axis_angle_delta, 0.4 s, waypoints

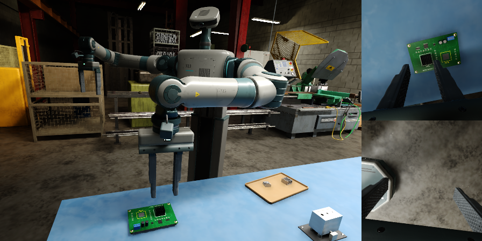R 405 -545 229, 0 0 -100, 0 -100 0, 128. L 757 223 78, -1 0 -100, 69 -73 -1, 46. Camera 1129 471 392, -84 -47 -26, -50 86 5

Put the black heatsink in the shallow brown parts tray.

right position: 0.0 0.0 0.0; rotation: 0.35 -0.13 -0.93 0.1
left position: 0.5 -0.9 -5.3; rotation: -0.05 -0.10 0.99 5.1
